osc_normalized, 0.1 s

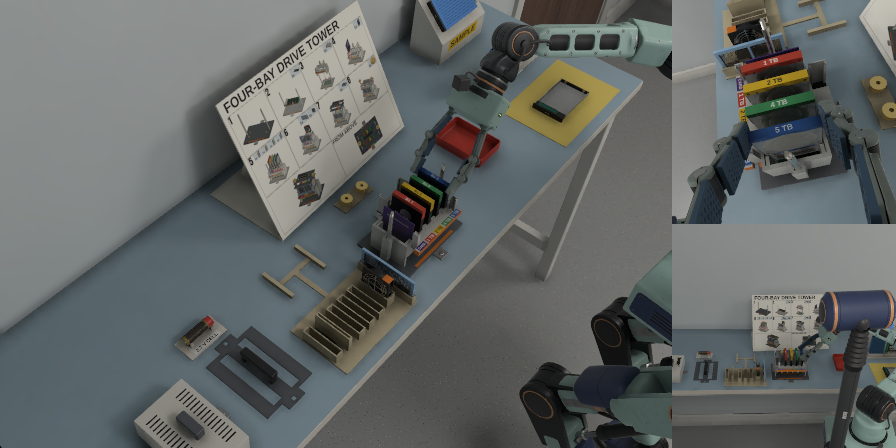R 492 255 128, -9 70 -71, 99 13 1, 69. Base. Camera -116 1136 1212, 45 -46 -76, -68 -73 4

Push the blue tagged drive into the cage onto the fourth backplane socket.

[0.000, 0.000, 0.000, 0.000, 0.000, 0.000, 0.14, 0.000, 0.000, 0.000]
